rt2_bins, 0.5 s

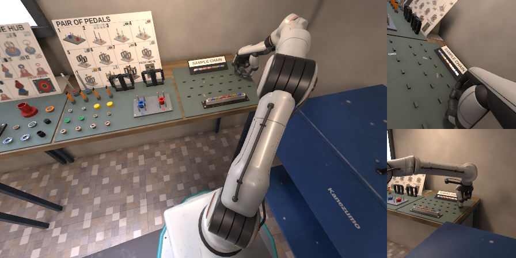R 634 -398 9, 1 6 -100, 92 38 3, 0, tips 25 55 154, 27 77 156, 9 64 92, -15 60 82, -31 59 74. Base. Camera 12 108 510, 59 -21 -78, -36 -93 -1

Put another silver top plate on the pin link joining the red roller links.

0 127 128 139 128 128 128 255 128 128 128 128 128 128 128 128 128 128 128 128 128 128 128 128 128 128
